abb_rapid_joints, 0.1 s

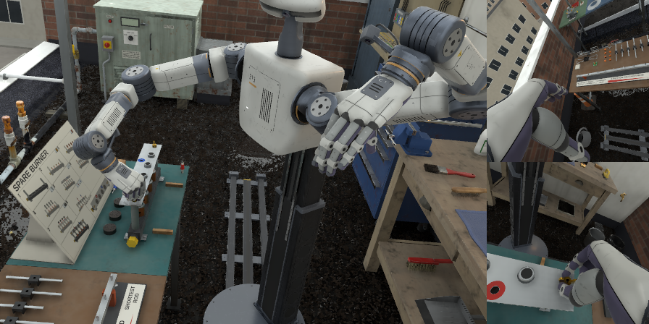R joints 72 28 -91 73 115 -86 -87, 481 -114 1017, -15 -14 -98, -67 74 -1, 2, tips 15 34 124, 17 57 125, 7 45 63, -10 43 55, -22 42 51. L joints 39 125 -13 94 125 -79 -5, 347 534 1495, 0 0 -100, -100 0 0, 96, tips 15 12 123, 21 -106 124, 4 -106 125, -13 -107 122, -28 -104 102. Torso joints 879. Base. Camera 851 939 1832, -51 -69 -52, -84 54 10
T_ROB_R: MoveAbsJ [72.2,27.7,-91.1,72.7,115.0,-86.2,-87.2], vmax, fine, tool0;
T_ROB_R: g_MoveTo 1.8;
T_ROB_R: Set_thumb [15.1,34.2,123.6];
T_ROB_R: Set_index [17.0,57.2,124.8];
T_ROB_R: Set_middle [6.7,44.8,62.8];
T_ROB_R: Set_ring [-10.3,43.2,55.5];
T_ROB_R: Set_little [-21.9,41.6,50.6];
T_ROB_L: MoveAbsJ [39.5,124.9,-13.5,93.5,124.9,-79.4,-4.8], vmax, fine, tool0;
T_ROB_L: g_MoveTo 96.0;
T_ROB_L: Set_thumb [15.1,12.0,123.1];
T_ROB_L: Set_index [21.1,-105.7,124.2];
T_ROB_L: Set_middle [4.0,-106.2,125.3];
T_ROB_L: Set_ring [-12.6,-106.9,121.5];
T_ROB_L: Set_little [-28.2,-104.4,102.2];
Set_torso [878.7];
Set_base [0.0,0.0,0.0];

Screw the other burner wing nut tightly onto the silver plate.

T_ROB_R: MoveAbsJ [71.9,29.6,-91.1,74.2,116.3,-82.1,-83.0], vmax, fine, tool0;
T_ROB_R: g_MoveTo 0.0;
T_ROB_R: Set_thumb [17.1,47.3,119.3];
T_ROB_R: Set_index [18.0,47.6,121.6];
T_ROB_R: Set_middle [6.6,44.9,63.5];
T_ROB_R: Set_ring [-10.1,42.7,55.5];
T_ROB_R: Set_little [-21.4,41.2,51.2];
T_ROB_L: MoveAbsJ [39.1,124.8,-13.4,93.3,124.8,-79.3,-4.9], vmax, fine, tool0;
